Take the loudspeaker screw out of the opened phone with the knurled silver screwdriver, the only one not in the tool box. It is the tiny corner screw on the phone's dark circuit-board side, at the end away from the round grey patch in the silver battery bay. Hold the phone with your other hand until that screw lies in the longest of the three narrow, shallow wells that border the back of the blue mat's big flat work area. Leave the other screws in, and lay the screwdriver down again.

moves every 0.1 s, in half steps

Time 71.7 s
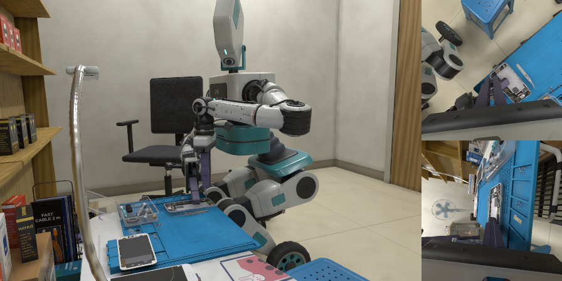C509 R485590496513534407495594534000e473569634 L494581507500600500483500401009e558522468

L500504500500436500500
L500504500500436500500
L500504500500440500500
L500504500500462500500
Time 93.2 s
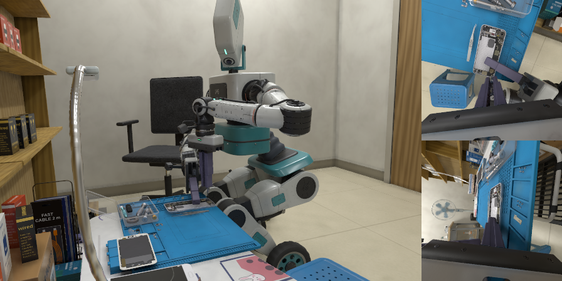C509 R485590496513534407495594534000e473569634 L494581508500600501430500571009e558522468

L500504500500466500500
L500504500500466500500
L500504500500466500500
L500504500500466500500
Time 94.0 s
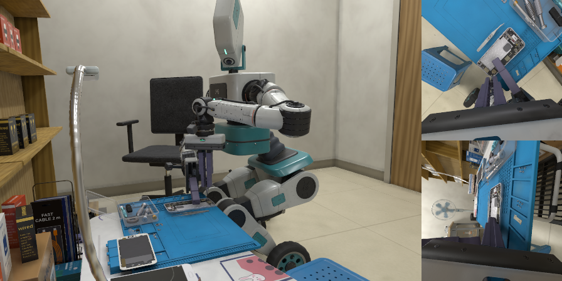C509 R485590496513534407495594534000e473569634 L494581508500600500404500528009e558523468

L499504498500464500500
L500504500500466500500
L500504500500468500500
L500504500500480500500
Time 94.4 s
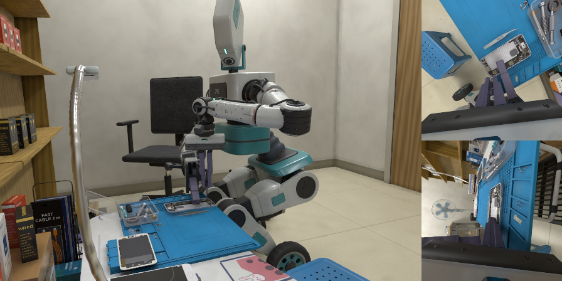C509 R485590496513534407495594534000e473569634 L494581508500600501400500503009e558522468

hold
hold
L500506500500476500500
L500506500500452500500
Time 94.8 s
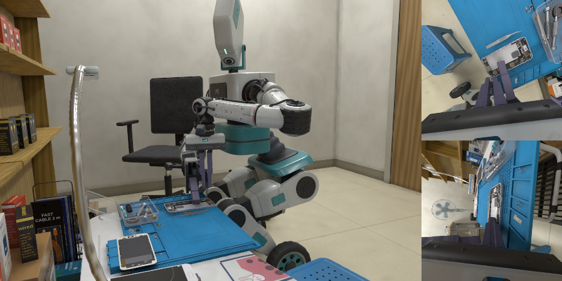C509 R485590496513534407495594534000e473569634 L494581508500600501400500493009e558522468

L500506500500444500500
L500506500500442500500
L500506500499442498500
L500506500499444498500
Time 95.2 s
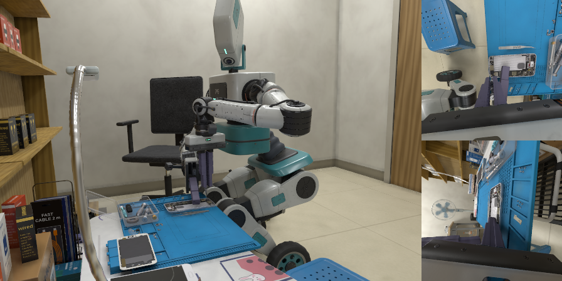C509 R485590496513534407495594534000e473569634 L494581508500600500412500453009e558523468

L500506500500444500500
L499506498500442500500
L499506498500442500500
L500506500500442500500
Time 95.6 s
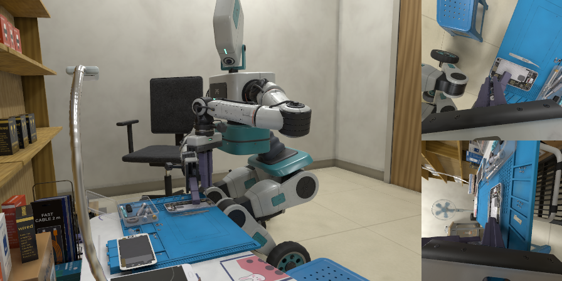C509 R485590496513534407495594534000e473569634 L494581508500600500439500421009e558523468

L500506500500442500500
L500506500500444500500
L500506500500444500500
L500506500500442500500
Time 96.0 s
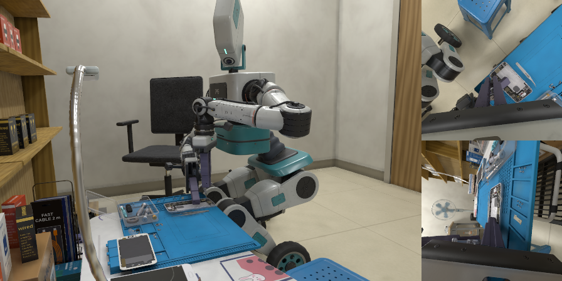C509 R485590496513534407495594534000e473569634 L494581507500600500477500403009e558523468

L500506500500442500500
L500506500500444500500
L500506500502444499500
L499506498502446499500
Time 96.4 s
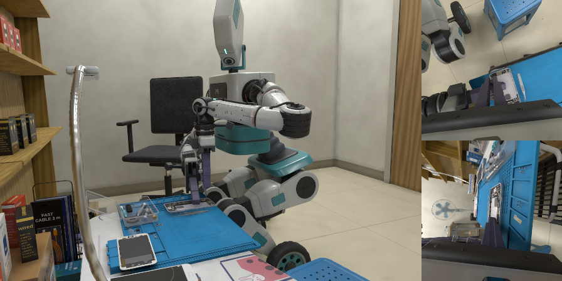C509 R485590496513534407495594534000e473569634 L494581507500600500519500402009e558524468

L500506500500466500500
hold
hold
L500506500500474500500
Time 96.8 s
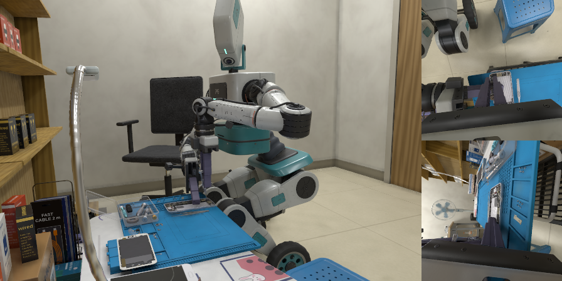C509 R485590496513534407495594534000e473569634 L494581507500600500534500406009e558524469

L500506500500450500500
L500506500500444500500
L500506500500444500500
L500506500500442500500
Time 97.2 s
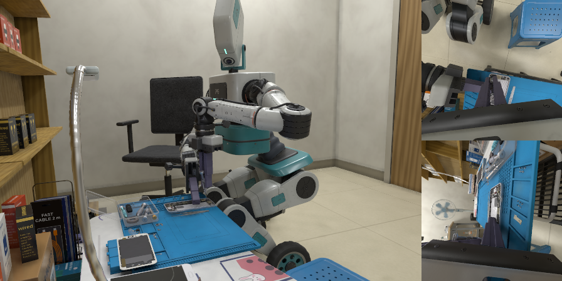C509 R485590496513534407495594534000e473569634 L494581507500600500567500426009e558525469

L500506500500442500500
L500506500502442499500
L500506500502442499500
L500506500500442500500
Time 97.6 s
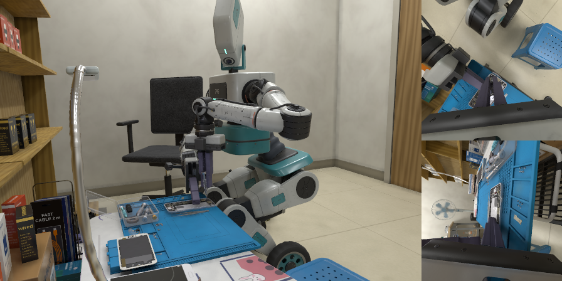C509 R485590496513534407495594534000e473569634 L494581507500600501592500461009e558525469

L500506500500442500500
L500506500500442500500
L500506500500442500500e500498500
L500506500500442500500
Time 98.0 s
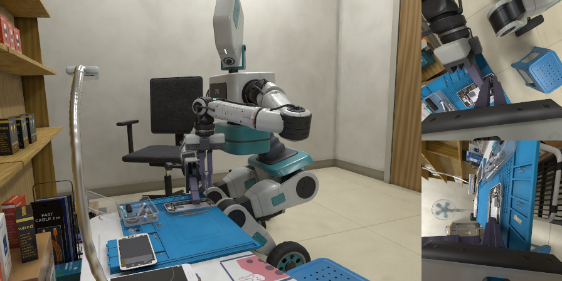C509 R485590496513534407495594534000e473569634 L494581507500600500600500503009e558525469

L500506500500442500500
L500506500500442500500
L500506500500442500500
L500506500500442500500
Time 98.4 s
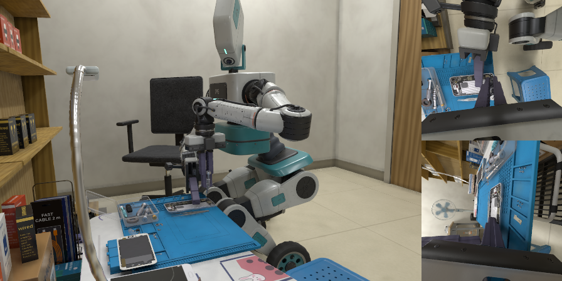C509 R485590496513534407495594534000e473569634 L494581507500600500590500544009e558526469

L500506500500446500500
L500506500500466500500
hold
hold
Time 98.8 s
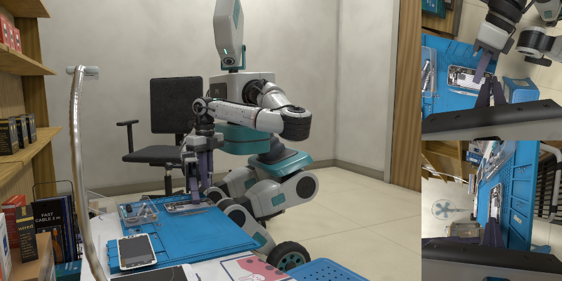C509 R485590496513534407495594534000e473569634 L494581507500600501576500566009e558526469

L500504500
L500502500
L500500500
L500498500
L500496500
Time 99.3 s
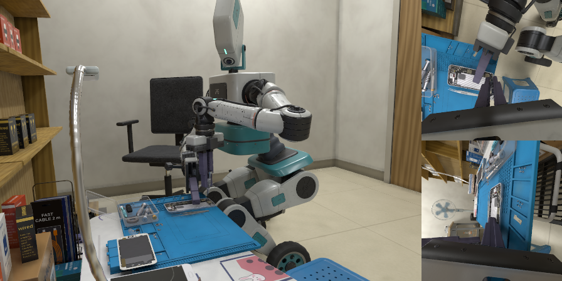C509 R485590496513534407495594534000e473569634 L494580507500600500575500566009e558526469

L500496500500506500500
L500498500500544500500
L500498500500586500500
L498500501500604500500
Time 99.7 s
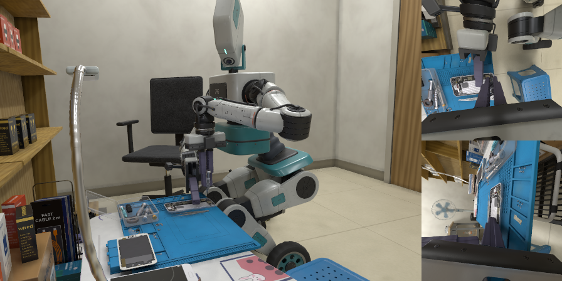C509 R485590496513534407495594534000e473569634 L494580507500600500596500528009e558525469

L497500499500606500500
L499500498500608500500
L500500500500608500500
L500500500500608500500
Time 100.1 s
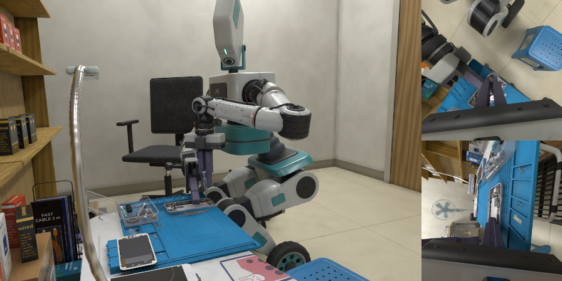C509 R485590496513534407495594534000e473569634 L494580507500600500586500450009e558525469

L500500500500608500500
L500500500500608500500
L500500500500608500500
L500500500500608500500
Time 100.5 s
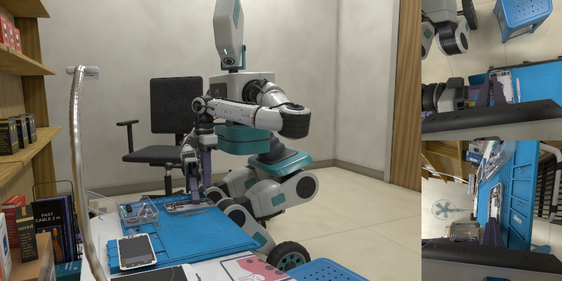C509 R485590496513534407495594534000e473569634 L494580507500600500522500403009e557524468

L500500500500606500500
L500500500501606502500
L500502500501608502500
L500502500500608500500
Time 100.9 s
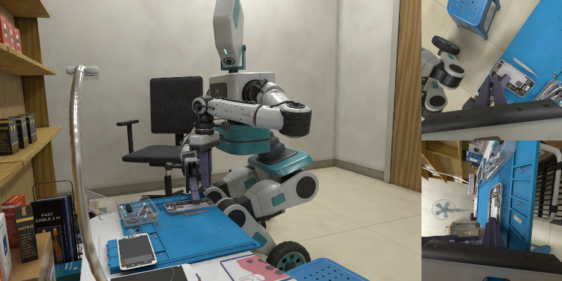C509 R485590496513534407495594534000e473569634 L494580507500600501445500417009e558523468

L500500500500608500500
L500500500500608500500
L500500500501608502500
L500500500501608502500
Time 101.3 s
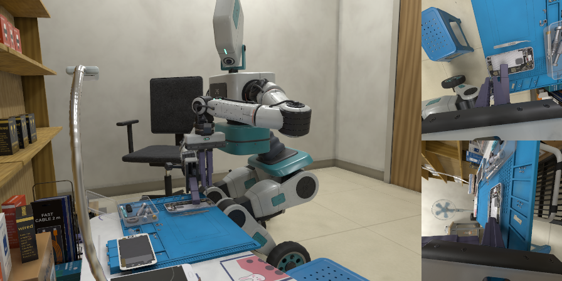C509 R485590496513534407495594534000e473569634 L494580507500600501401500483009e558523468

L500500500500608500500
L500500500500608500500
L502500499500608500500
L502500499501608502500
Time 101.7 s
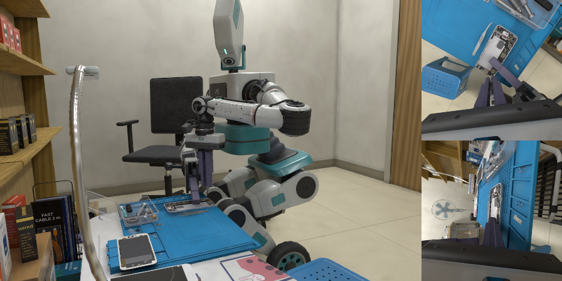C509 R485590496513534407495594534000e473569634 L494580507500600500420500560009e558522468

L500500500501600502500
L500500500500562500500
L500500500500522500500
L500502500
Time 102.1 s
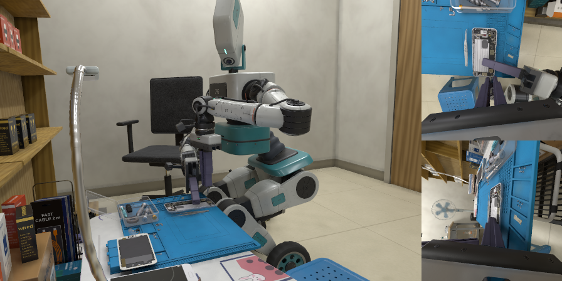C509 R485590496513534407495594534000e473569634 L494580507500600501448500586009e558522468

L500504500
hold
hold
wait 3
L500502500
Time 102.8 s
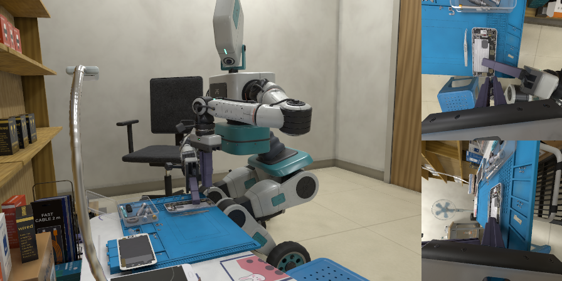C509 R485590496513534407495594534000e473569634 L494580507500600501448500585009e558522468

hold
hold
L500502500
hold
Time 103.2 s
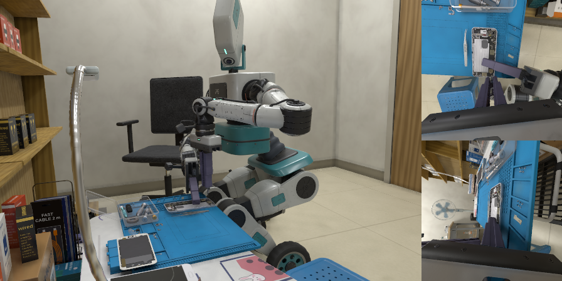C509 R485590496513534407495594534000e473569634 L494581507500600501448500585009e558522468

hold
hold
hold
hold
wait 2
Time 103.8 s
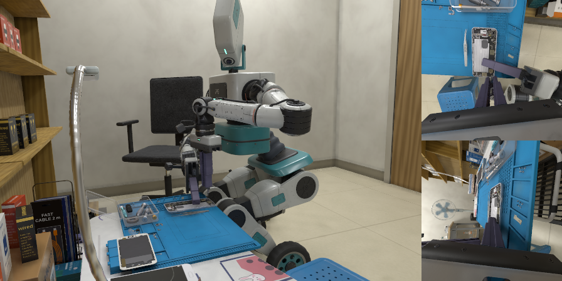C509 R485590496513534407495594534000e473569634 L494581507500600501448500585009e558522468

hold
hold
hold
hold
L499500503
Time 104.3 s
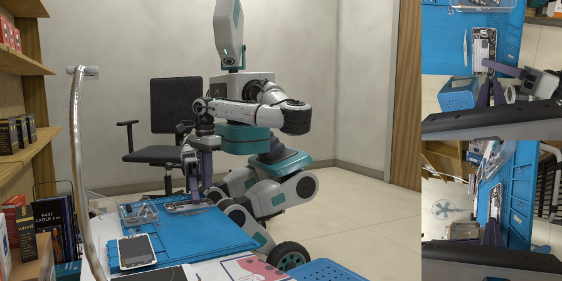C509 R485590496513534407495594534000e473569634 L494581507500600501448500585009e558522468

hold
hold
hold
hold
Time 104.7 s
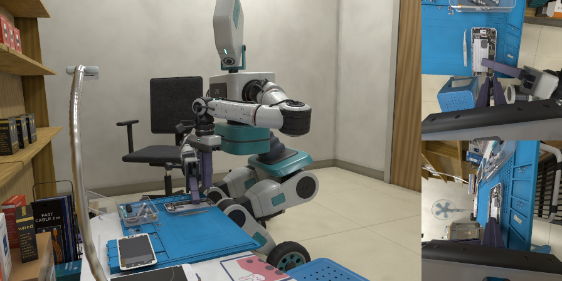C509 R485590496513534407495594534000e473569634 L494581508500600501448500585009e558522468

hold
hold
hold
hold
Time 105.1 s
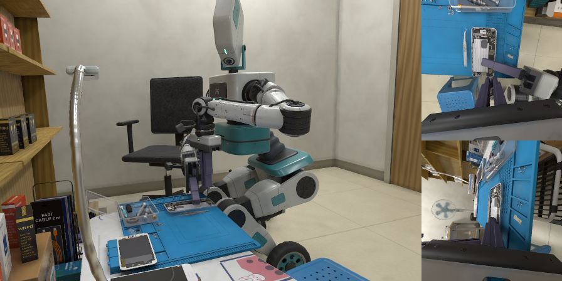C509 R485590496513534407495594534000e473569634 L494581508500600501448500585009e558522468

hold
hold
hold
hold
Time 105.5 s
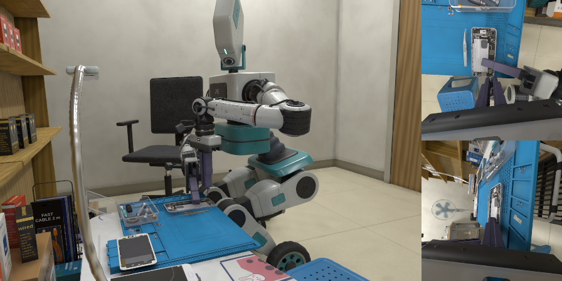C509 R485590496513534407495594534000e473569634 L494581508500600501448500585009e558522468

hold
hold
hold
hold
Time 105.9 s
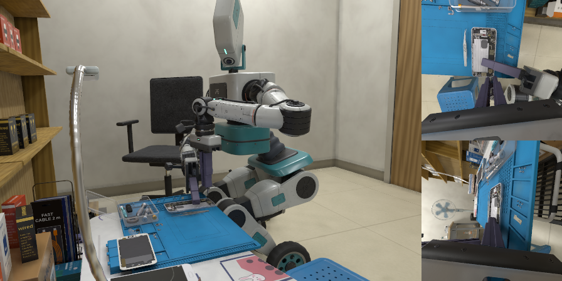C509 R485590496513534407495594534000e473569634 L494581508500600501448500585009e558522468

hold
hold
hold
hold
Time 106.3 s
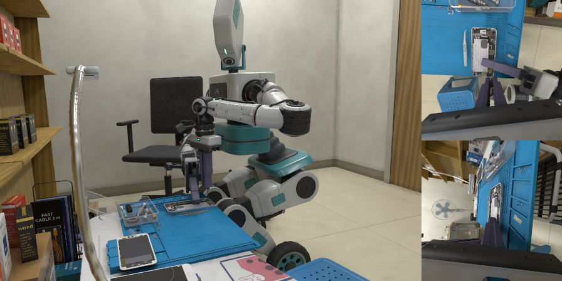C509 R485590496513534407495594534000e473569634 L494581508500600501448500585009e558522468

hold
hold
hold
hold
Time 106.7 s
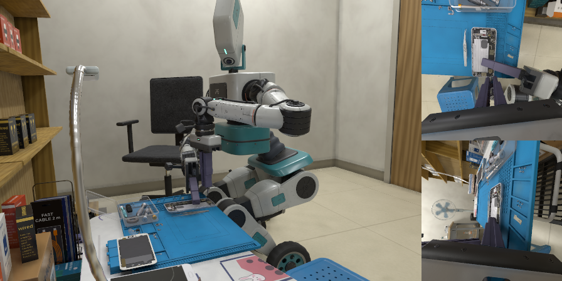C509 R485590496513534407495594534000e473569634 L494581508500600501448500585009e558522468

hold
hold
hold
hold
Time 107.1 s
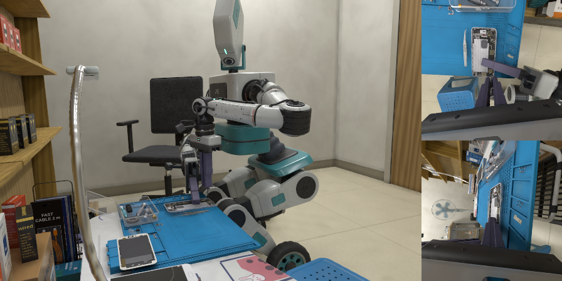C509 R485590496513534407495594534000e473569634 L494581508500600501448500585009e558522468

hold
hold
hold
hold
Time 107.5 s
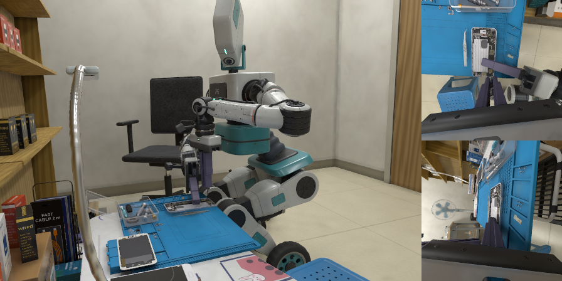C509 R485590496513534407495594534000e473569634 L494581508500600501448500585009e558522468

hold
hold
hold
hold
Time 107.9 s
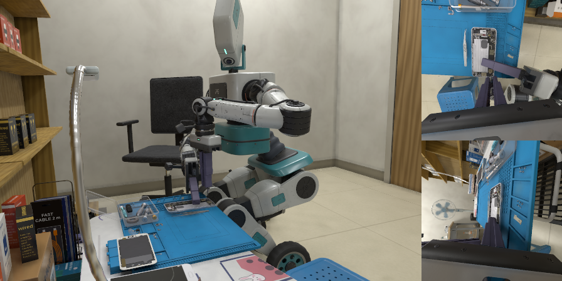C509 R485590496513534407495594534000e473569634 L494581508500600501448500585009e558522468

hold
hold
hold
hold
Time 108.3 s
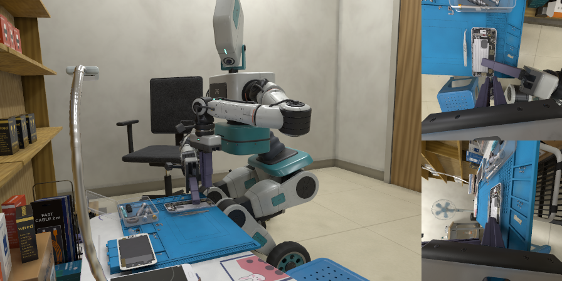C509 R485590496513534407495594534000e473569634 L494581508500600501448500585009e558522468

hold
hold
hold
hold
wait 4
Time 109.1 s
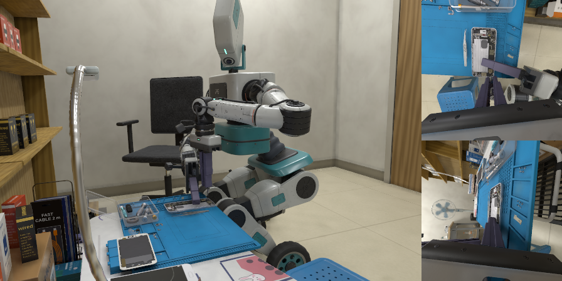C509 R485590496513534407495594534000e473569634 L494581508500600501448500585009e558522468

hold
hold
hold
L499498498
hold
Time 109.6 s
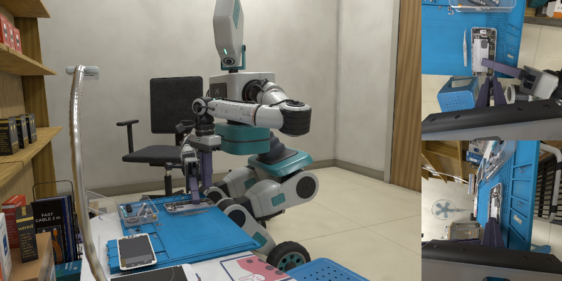C509 R485590496513534407495594534000e473569634 L494580508500600501448500585009e558522468

L501498497
hold
hold
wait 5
L500498500
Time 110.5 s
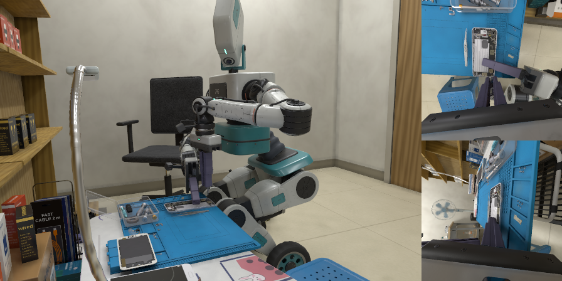C509 R485590496513534407495594534000e473569634 L494580507500600501448500585009e558522468

L500496500
L500494500
L500494500
L500498500
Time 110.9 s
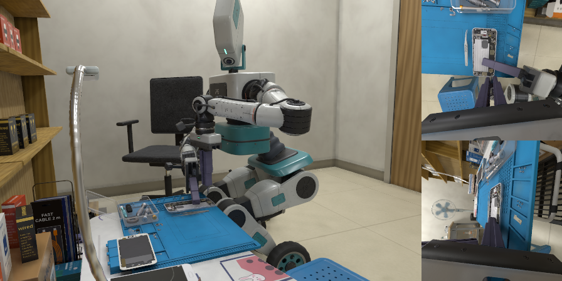C509 R485590496513534407495594534000e473569634 L494579507500600501448499585009e558521468

L500502500
L500506500
L500506500
L500504500
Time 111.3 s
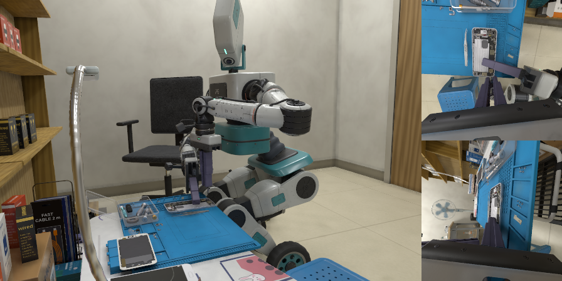C509 R485590496513534407495594534000e473569634 L494580507500600501448500585009e558522468

L500504500
hold
L500502500
hold
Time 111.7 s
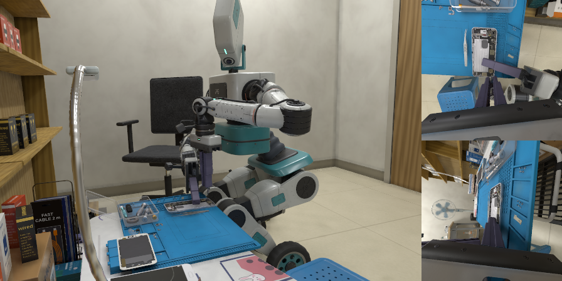C509 R485590496513534407495594534000e473569634 L494581507500600501448500585009e558522468

hold
hold
hold
hold
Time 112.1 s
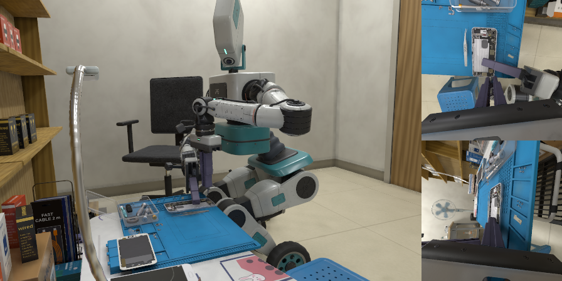C509 R485590496513534407495594534000e473569634 L494581507500600501448500585009e558522468

hold
hold
hold
hold
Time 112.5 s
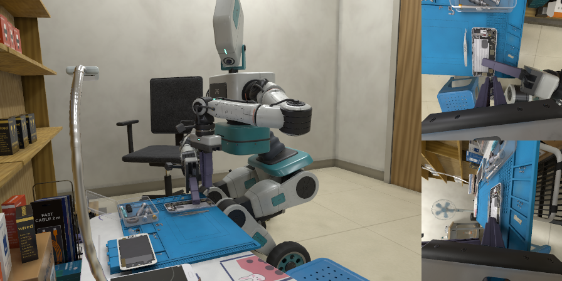C509 R485590496513534407495594534000e473569634 L494581507500600501448500585009e558522468

hold
hold
hold
hold
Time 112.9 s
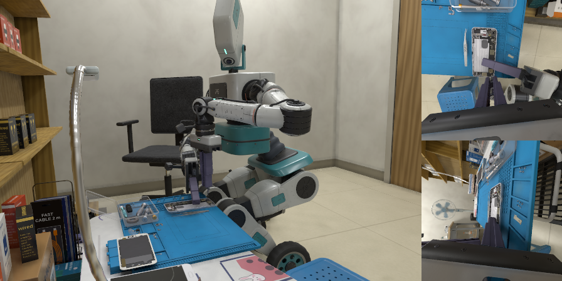C509 R485590496513534407495594534000e473569634 L494581507500600501448500585009e558522468

hold
hold
hold
hold
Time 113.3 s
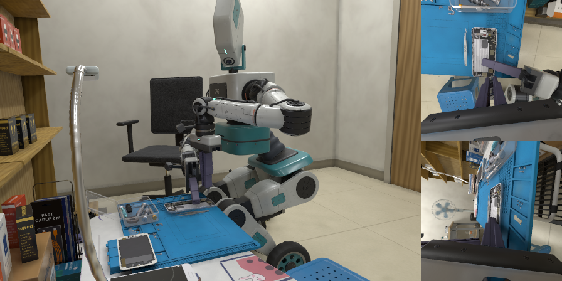C509 R485590496513534407495594534000e473569634 L494581507500600501448500585009e558522468

hold
hold
hold
hold
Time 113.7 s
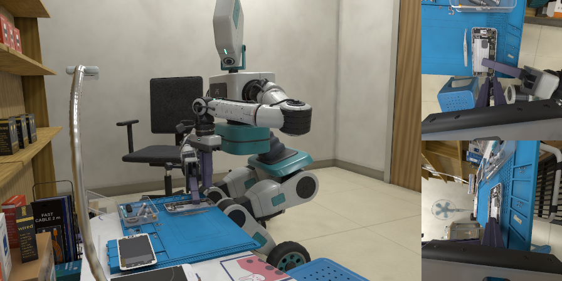C509 R485590496513534407495594534000e473569634 L494581507500600501448500585009e558522468

hold
hold
hold
hold
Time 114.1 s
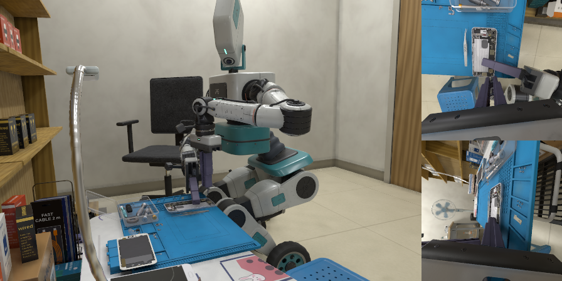C509 R485590496513534407495594534000e473569634 L494581507500600501448500585009e558522468

hold
hold
hold
hold
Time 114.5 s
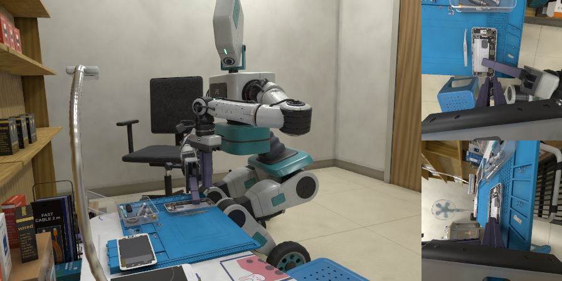C509 R485590496513534407495594534000e473569634 L494581507500600501448500585009e558522468

hold
hold
hold
hold
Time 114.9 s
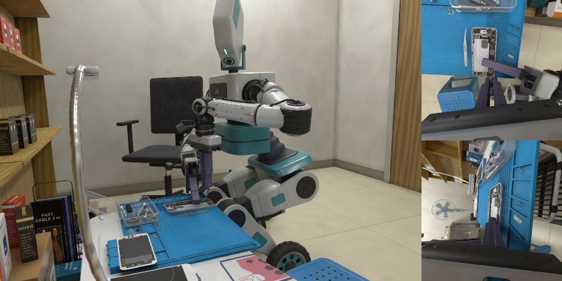C509 R485590496513534407495594534000e473569634 L494581507500600501448500585009e558522468

hold
hold
L500502500
hold
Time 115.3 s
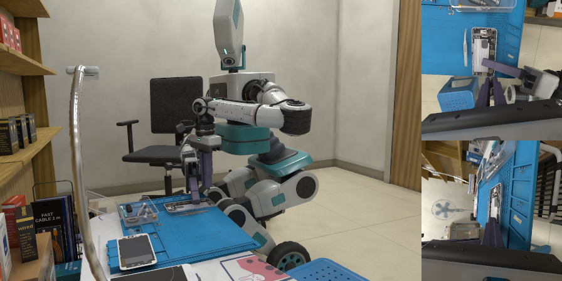C509 R485590496513534407495594534000e473569634 L494581507500600501448500585009e558522468

L500502500
L500504500
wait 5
L500504500500486500500
L500504500500472500500
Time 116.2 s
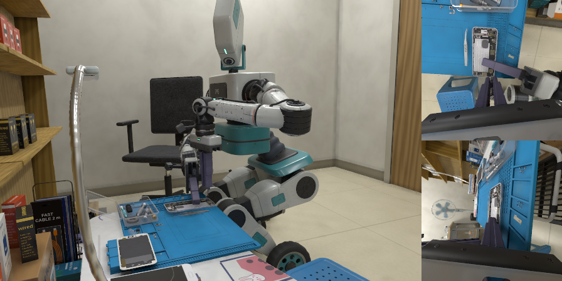C509 R485590496513534407495594534000e473569634 L494581507500600500445500583009e558522468

L500504500500466500500
L500504500500466500500
L500504500500466500500
L500504500500466500500
